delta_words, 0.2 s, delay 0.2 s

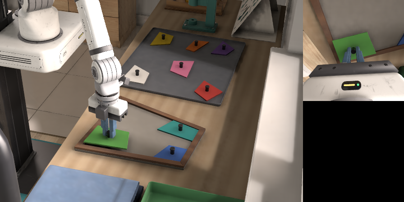R -117 940 1214, 0 100 0, 88 0 -47, 15. Base. Camera 984, 1 56 83, 100 -1 0

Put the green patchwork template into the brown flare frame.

R down 5 away 1 tipaway 0 close 14 B500500500
